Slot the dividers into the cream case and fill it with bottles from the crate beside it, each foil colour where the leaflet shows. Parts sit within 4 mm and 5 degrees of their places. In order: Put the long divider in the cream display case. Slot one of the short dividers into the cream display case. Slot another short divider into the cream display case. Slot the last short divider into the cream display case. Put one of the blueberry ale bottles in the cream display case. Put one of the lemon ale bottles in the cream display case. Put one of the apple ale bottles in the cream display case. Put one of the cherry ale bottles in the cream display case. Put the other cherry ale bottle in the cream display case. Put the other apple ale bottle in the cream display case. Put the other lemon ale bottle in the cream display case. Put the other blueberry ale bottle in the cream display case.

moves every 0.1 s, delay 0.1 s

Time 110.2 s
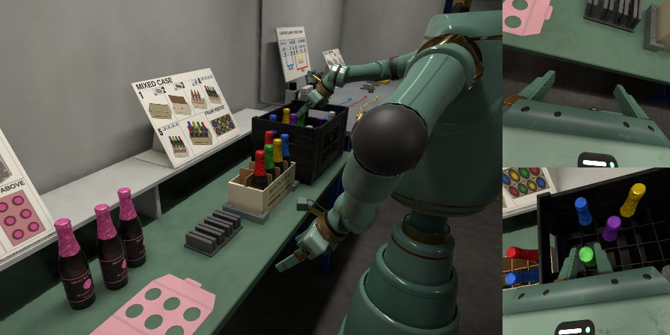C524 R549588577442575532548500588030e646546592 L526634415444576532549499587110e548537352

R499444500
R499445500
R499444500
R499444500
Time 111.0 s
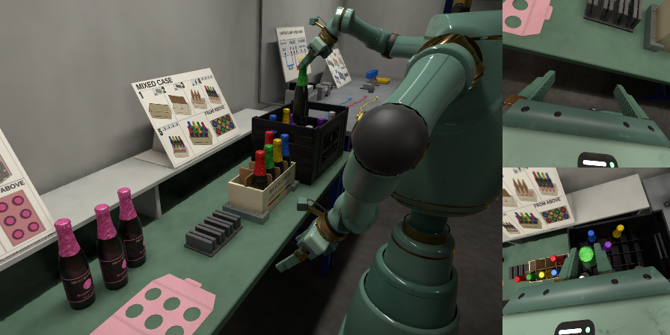C524 R547540575442575531547500588030e638525595 L526634415444576532549499587110e548537352

R465482468500493501500
R460492463500492501500
R460496463500491501500
R461498462500491500500
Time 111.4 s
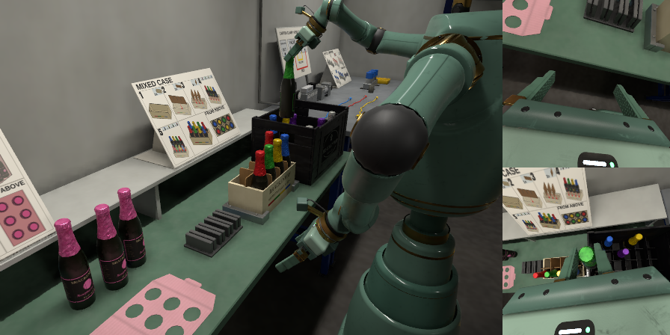C524 R532534561439575524537500593030e622521589 L526634415444576532549499587110e548537352

R462499462500491500500
R462498462500491501500
R462500463500491501500
R463507464500492500500
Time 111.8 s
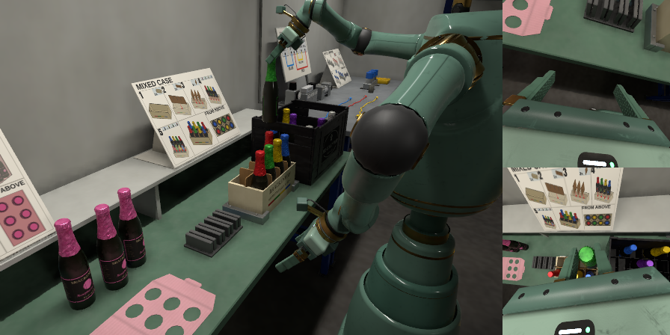C524 R515534545436576516525500597030e605521579 L526634415444576532549499587110e548537352

R466516467500492500500
R475528475500494501500
R485538484500496501500
R494542492
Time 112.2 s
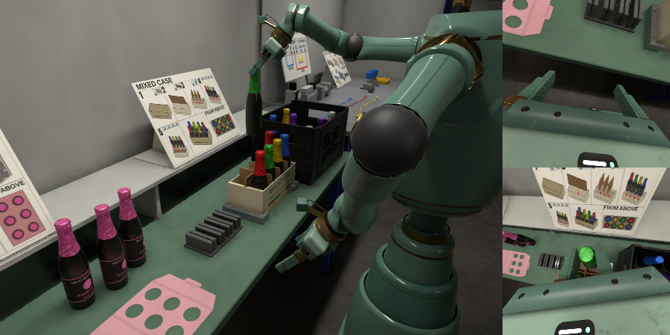C524 R501544533436576510515500599030e593525567 L526634415444576532549499587110e548537352

R499540497
R501530500
R502520500
R502509500
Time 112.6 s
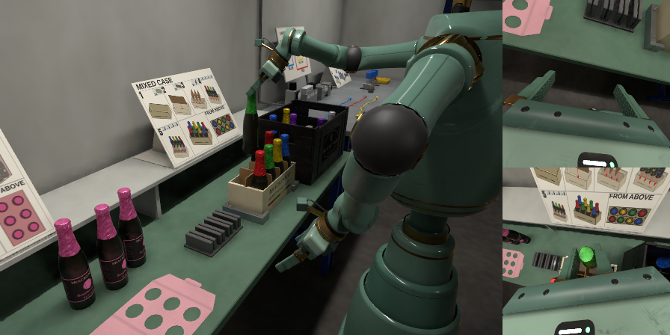C524 R500559532435575509514500599030e594535566 L526634415444576532549499587110e548537352

hold
R502497500
hold
R501498500500500501504
